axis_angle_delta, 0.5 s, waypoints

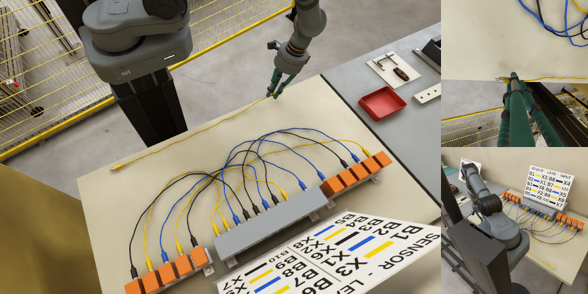R 248 446 909, -2 -24 -97, 83 -54 12, 19. Base. Camera 730 12 1683, -42 17 -89, 44 90 -4

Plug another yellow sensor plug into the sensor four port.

position: 3.4 -0.1 5.7; rotation: 0.05 0.06 -1.00 21.2; gripper: 1.0
base: 0.0 0.0 0.0
